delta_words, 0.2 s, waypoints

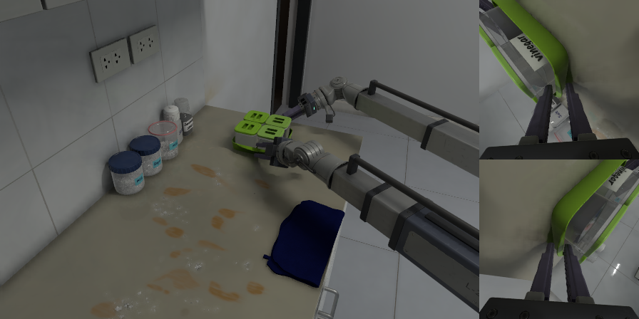R 137 608 1108, -87 44 -22, -28 -81 -52, 15. L 64 608 931, -47 44 77, -16 81 -57, 21. Camera 639, 0 57 82, 100 -1 0

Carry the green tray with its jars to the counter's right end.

R right 3 away 1 tipaway 0 open 9 L right 1 up 1 near 3 tipaway 0 open 5
